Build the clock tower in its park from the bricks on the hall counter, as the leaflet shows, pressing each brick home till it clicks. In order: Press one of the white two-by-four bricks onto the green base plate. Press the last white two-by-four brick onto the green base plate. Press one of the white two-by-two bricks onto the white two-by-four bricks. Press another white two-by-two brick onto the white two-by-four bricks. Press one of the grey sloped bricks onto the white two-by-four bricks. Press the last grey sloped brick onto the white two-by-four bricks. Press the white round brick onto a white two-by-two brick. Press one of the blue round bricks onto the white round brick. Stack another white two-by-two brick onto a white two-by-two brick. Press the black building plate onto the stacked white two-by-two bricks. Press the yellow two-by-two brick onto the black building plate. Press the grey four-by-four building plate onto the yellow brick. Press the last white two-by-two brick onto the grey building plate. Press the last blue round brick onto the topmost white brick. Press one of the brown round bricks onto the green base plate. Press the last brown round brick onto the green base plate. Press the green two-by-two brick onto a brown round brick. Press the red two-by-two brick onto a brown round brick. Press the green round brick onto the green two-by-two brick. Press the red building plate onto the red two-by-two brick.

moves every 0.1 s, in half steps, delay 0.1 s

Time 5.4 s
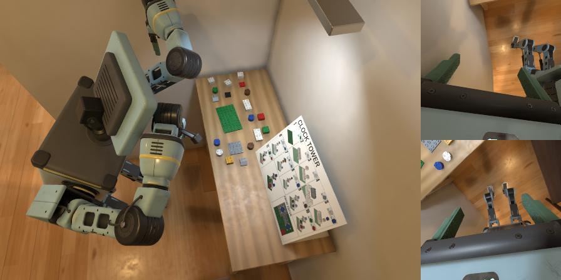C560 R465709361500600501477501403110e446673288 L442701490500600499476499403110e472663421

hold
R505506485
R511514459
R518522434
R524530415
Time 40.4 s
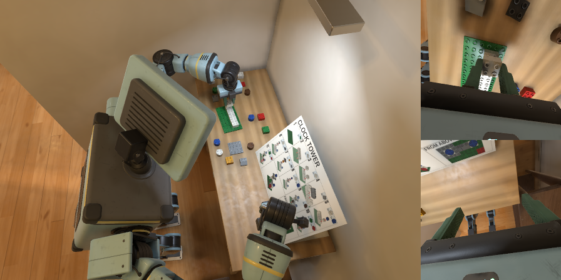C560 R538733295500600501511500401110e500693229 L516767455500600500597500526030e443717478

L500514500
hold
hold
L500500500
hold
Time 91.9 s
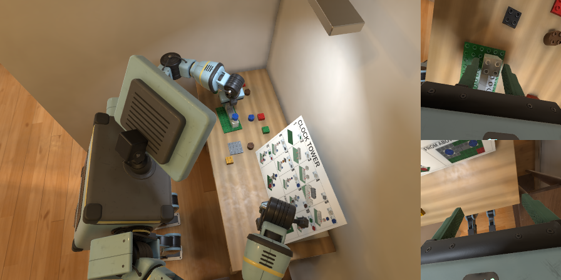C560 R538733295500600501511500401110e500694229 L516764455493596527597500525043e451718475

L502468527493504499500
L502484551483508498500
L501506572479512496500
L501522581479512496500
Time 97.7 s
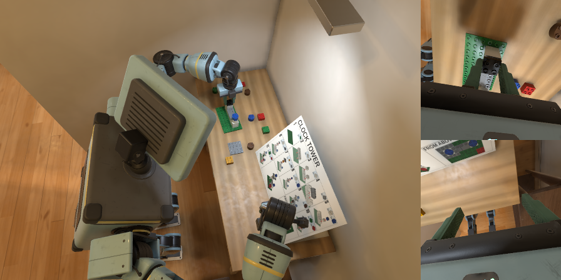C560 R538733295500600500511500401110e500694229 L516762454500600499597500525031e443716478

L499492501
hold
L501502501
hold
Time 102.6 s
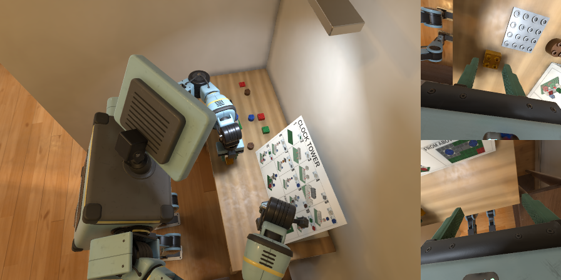C560 R538733295500600501511501401110e500693229 L512771381500600500599500517046e481724452

L503528503
L503532503
L501528501
L499516499
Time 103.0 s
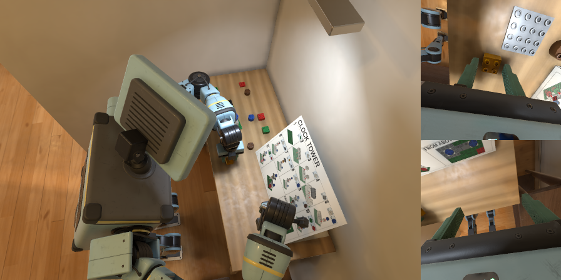C560 R538733295500600501511500401110e500693229 L513777382500600500599500516046e480727452

hold
L500500500
L500500500500500500460
L500500500500500500460
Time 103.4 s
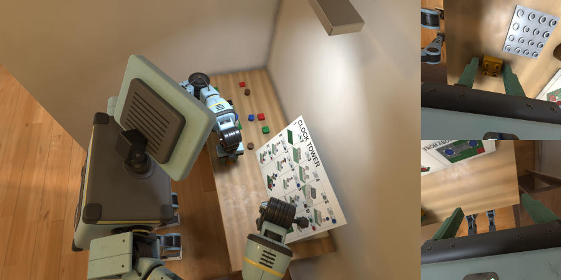C560 R538733295500600501511501401110e500693229 L513778382500600500599500516046e480728452

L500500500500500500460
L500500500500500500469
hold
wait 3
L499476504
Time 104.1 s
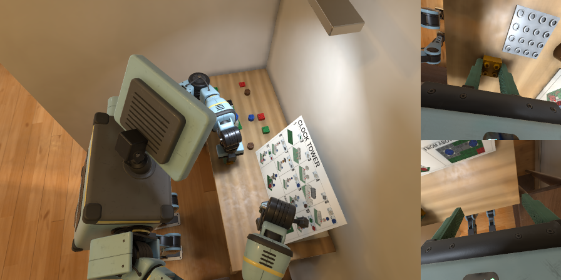C560 R538733295500600501511501401110e500693229 L513778382500600500599500516030e480728452

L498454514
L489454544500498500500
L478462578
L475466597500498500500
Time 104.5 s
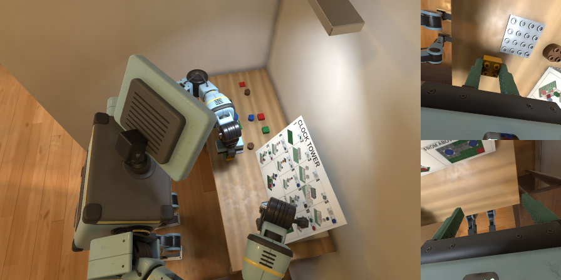C560 R538733294500600501511501401110e500693229 L511770389500600500599500517031e474723459

L475470603501496501500e421474566
L479474604501496501500e417474559
L486474602500496500500e418478549
L499472603500496500500
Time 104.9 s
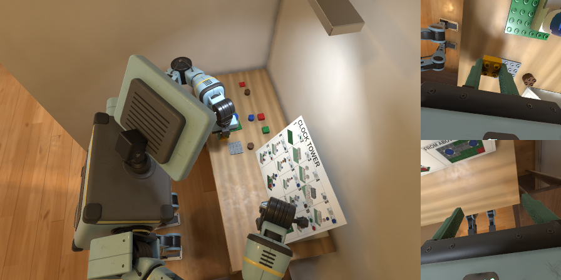C560 R538733295500600501511501401110e500693229 L506764409500600500598500519030e460719470

L512472604501496501500
L523472601
L530474600501496501500
L534476595501496499500
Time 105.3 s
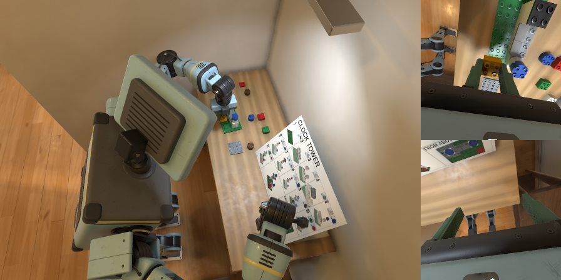C560 R538733295500600501511501401110e500694229 L509757434500600499598501522030e445715477

L532480588501496499500
L526492574
L520506555
L512518528
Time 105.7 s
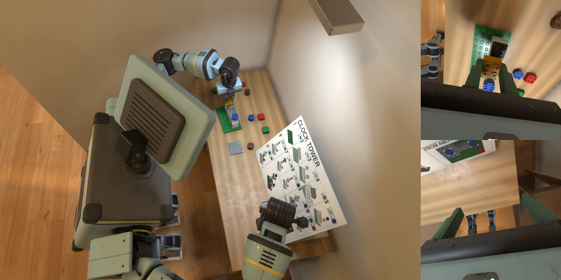C560 R538733295500600501511501401110e500694229 L515754452500600499597501524030e444715478

L503524508
L500516500
hold
hold
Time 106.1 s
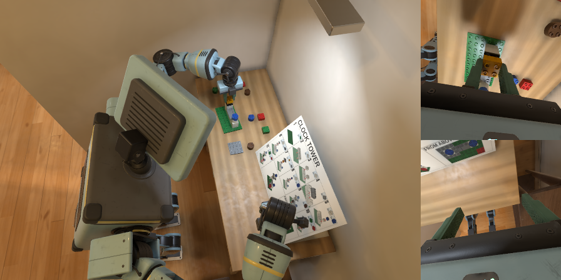C560 R538733295500600501511501401110e500694229 L516757454500600500597500524030e444715478

hold
hold
hold
L500500497
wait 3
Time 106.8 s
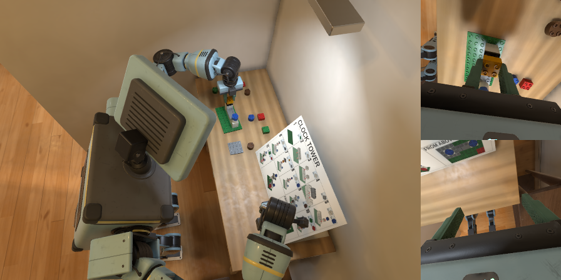C560 R538733295500600501511500401110e500694229 L516757454500600500597500524030e444715478

L499506501
L497510503
hold
hold
hold
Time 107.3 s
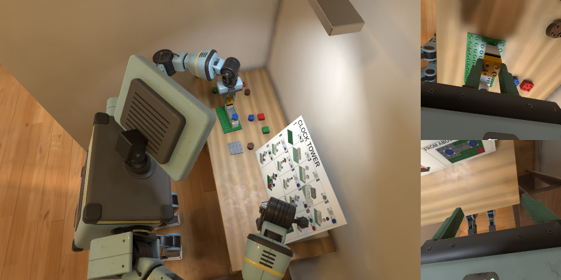C560 R538733295500600501511500401110e500694229 L515759454500600500597500524030e443716478

L500504500
L500508500
L500512500
L500512500
L500518500
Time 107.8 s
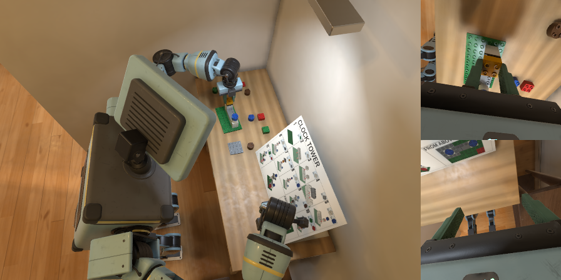C560 R538732295500600501511501401110e500693229 L516760454500600500597500525030e443716478

L500522500
L500518500
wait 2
L500510500
L499502499501500501513e496492502
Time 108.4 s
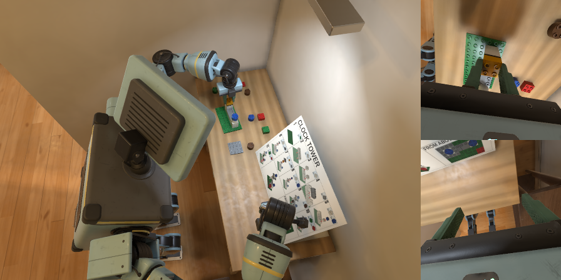C560 R538733294500600501511501401110e500694229 L516760454500600500597500525030e443716478

hold
L500500500
L500500500500500500500
L500494500
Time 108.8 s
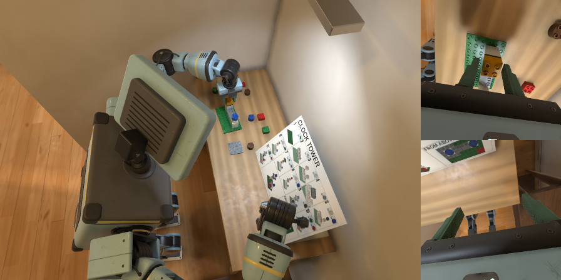C560 R538733295500600501511500401110e500693229 L515761454500600500597500525043e443715478

L500476500
L501458493500500500535
L504466460
L508484425500502500500
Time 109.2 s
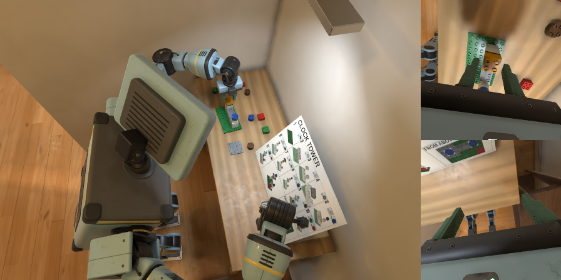C560 R538732295500600500511500401110e500693229 L516755452500600500597500525054e445714477

L508504404500504500500
L509514396500506500500
L509520396e554506474
L508520395499504501500e558506470
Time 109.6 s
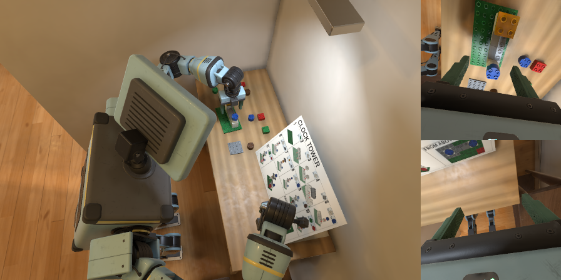C560 R538733295500600500511500401110e500693229 L518756431500600500598500522078e456716472

L509520396499504501500e560510466
L509524396499504499500
L510532405499504499500
L506544418499504501500
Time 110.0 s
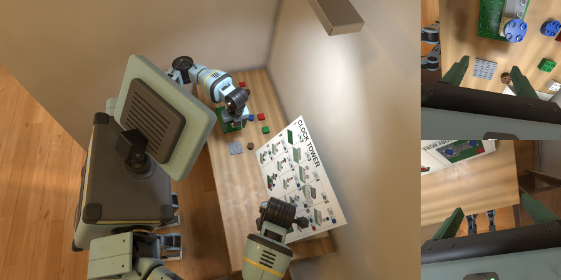C560 R538732295500600501511500401110e500693229 L520761409500600500598500519078e470719464

L504548446500504500500
L502544474
L500526492
hold
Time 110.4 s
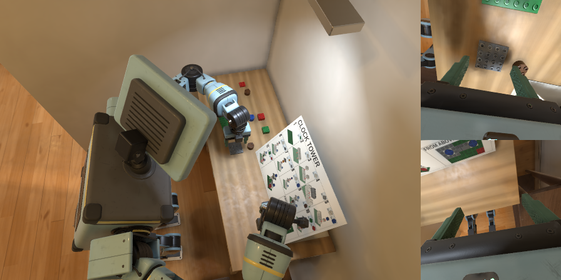C560 R538733295500600500511500401110e500693229 L520770399500600500599500517078e474723459

hold
L501500501
L501504501
L501518501
L501534501
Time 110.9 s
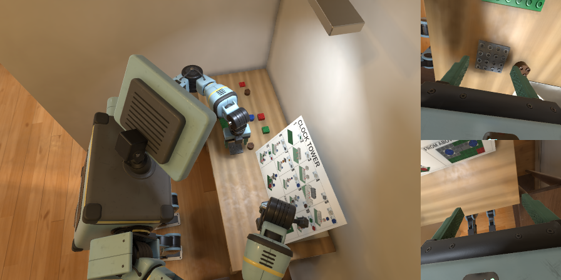C560 R538733295500600501511501401110e500693229 L521772398500600500599500517078e474724459

L500538500
L500534500
L500520500
hold
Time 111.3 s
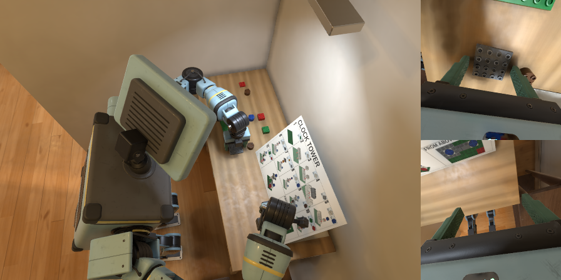C560 R538733295500600501511501401110e500693229 L521779399500600500599500517078e473727459

L500500500
L500500500500500500460
L500500500500500500460
L500500500500500500460
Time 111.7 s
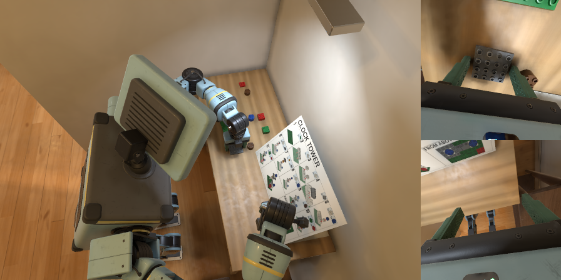C560 R538733295500600501511501401110e500693229 L521779399500600500599500517067e473727459

L500500500500500500460
L500500500500500500490
L500500500500500500490
L500500500500500500490
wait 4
L500478500
L500452500
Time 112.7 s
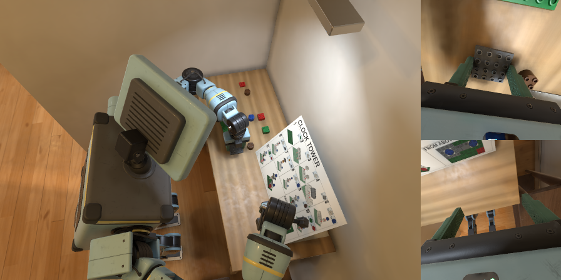C560 R538733295500600501511500401110e500693229 L521778399500600500599500517063e473726459

L500428503500498500500e504462504
L499416507
L498416531500496500500
L495428558
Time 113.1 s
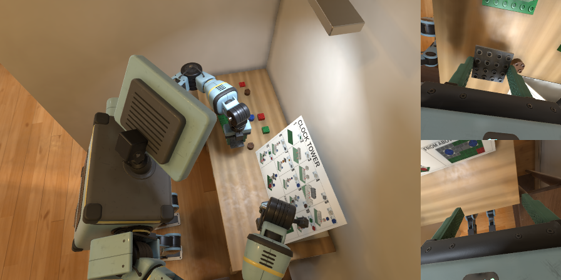C560 R538733295500600501511501401110e500694229 L521763400500600500598500518063e474720460

L491450582499496501500
L490472595
L492484599501496501500
L492486599
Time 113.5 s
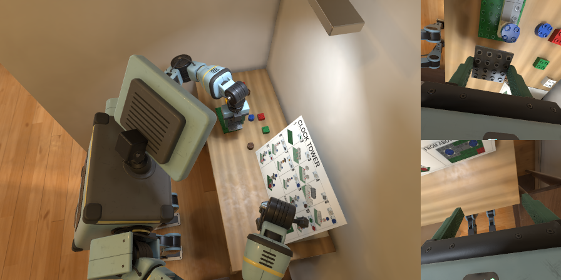C560 R538733295500600501511501401110e500694229 L519752421500600499598500521063e461715470

L490486601501496499500
L490488601501496499500e444488527
L492490594501496501500e453488521
L493492584
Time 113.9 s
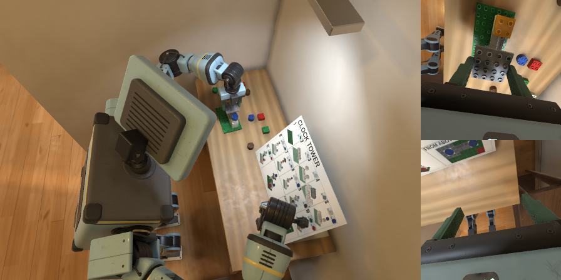C560 R538733295500600501511501401110e500694229 L516750443500600500597500524063e449713476

L495502567500498500500
L496514548
L498524526501498499500
L499524507
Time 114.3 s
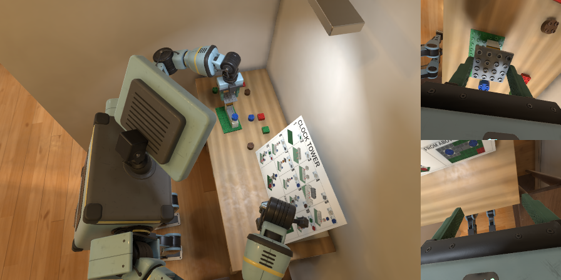C560 R538732295500600501511501401110e500694229 L515752454500600499597500525063e444714478

L500516500
hold
hold
hold
L501504499
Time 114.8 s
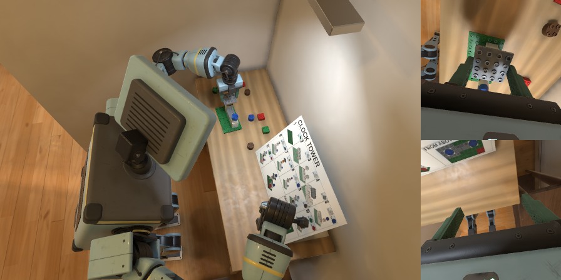C560 R538733295500600501511500401110e500694229 L515754454500600500597500525063e443714478

L501508499
L500508500
L500508500
L500510500
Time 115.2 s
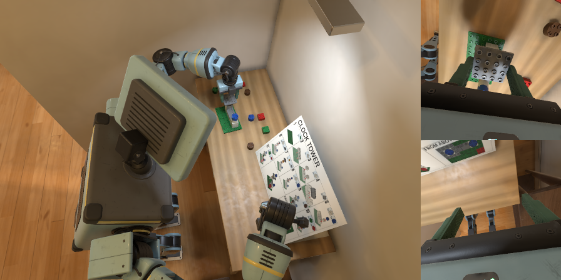C560 R538733295500600501511500401110e500694229 L516756454500600500597500525063e443715478

L500512500
L500516500
L500522500
hold
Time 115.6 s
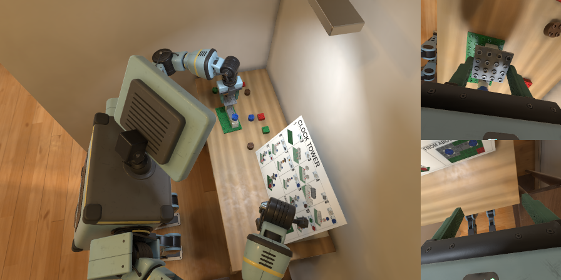C560 R538732295500600501511501401110e500694229 L516757454501600500597499525063e443715478

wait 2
L500508500
L500502500500500503512
L500500500
L500500500500500500500
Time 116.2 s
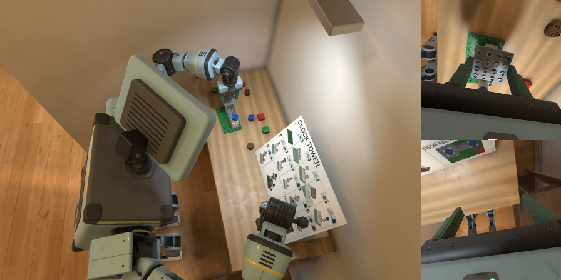C560 R538733295500600501511500401110e500694229 L516757454500600500597500525074e444715478

hold
L500496500
L500476500
L501456499500504500519
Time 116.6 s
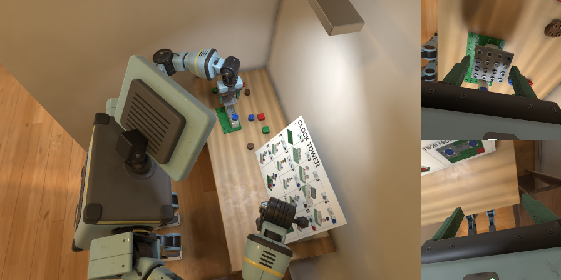C560 R538733295500600501511500401110e500694229 L515756454500600500597500525075e444715478

L508450494500516497500
L519456488500528497500
L533478479501534499500
L544498473503536497500
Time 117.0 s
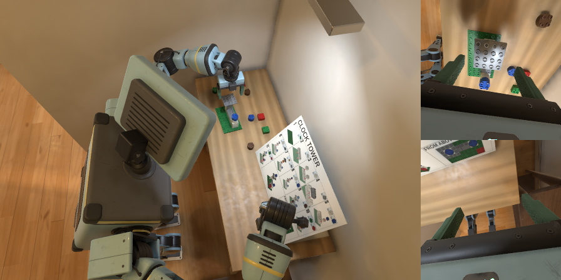C560 R538732295500600501511500401110e500694229 L519746452502600500599498511094e449713476

L550512470501536496500e542498482
L550516470501536496500
L549516472503536494500
L547516470503534494500
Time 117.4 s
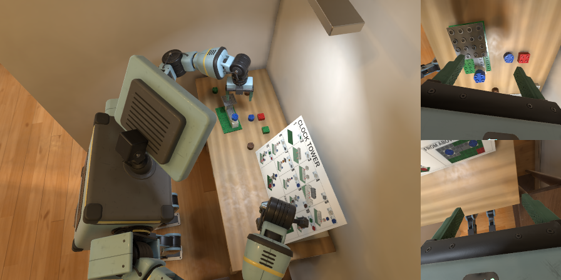C560 R538733295500600500511500401110e500694229 L529749445504600500598496482094e458713472

L547516470503534497500
L547518470503536497500
L550518470504536496500
L549518472504534496500
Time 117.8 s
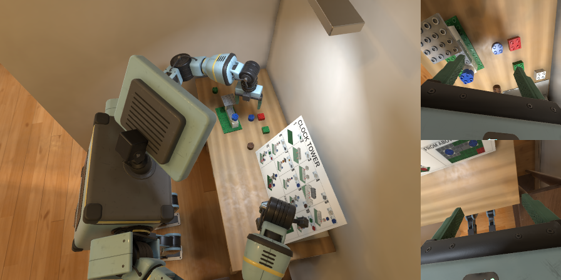C560 R538733295500600500511500401110e500694229 L540752439507600500590494457094e467714466

L547516470504534496500
L549516472504536496500
L550516470504536496500
L550516470504534496500
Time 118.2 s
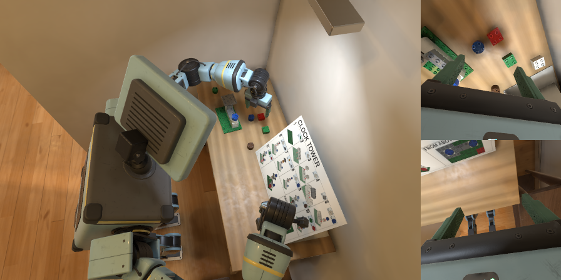C560 R538733295500600500511500401110e500694229 L549756433509600501577493436094e474715461

L547516470504534496500
L547518470505534494500
L549518472507536496500
L549516472507536496500
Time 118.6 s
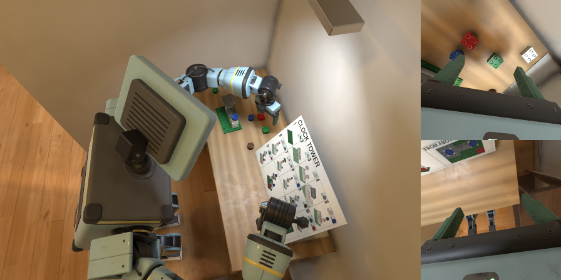C560 R538733295500600500511500401110e500694229 L562760426513599501554494416094e484716450

L547516470505534494500
L547518470507534496500
L547520473507534496500
L544524473507534496500
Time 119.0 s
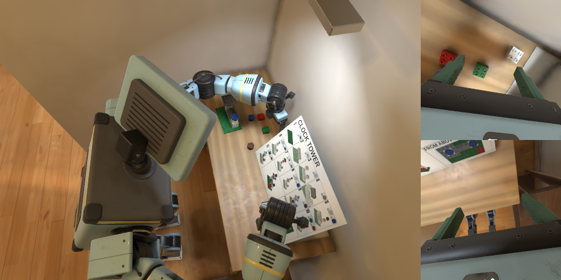C560 R538733295500600500511500401110e500694229 L572764419516599501529497404094e491717440

L536530479506530497500
L526532484506526497500
L512520493
L504506498501504499500
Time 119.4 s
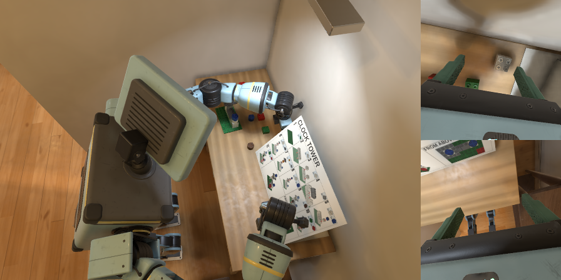C560 R538733295500600500511500401110e500694229 L579771415518598501508500400094e494719433

L500500500
hold
L500504500
L499514499
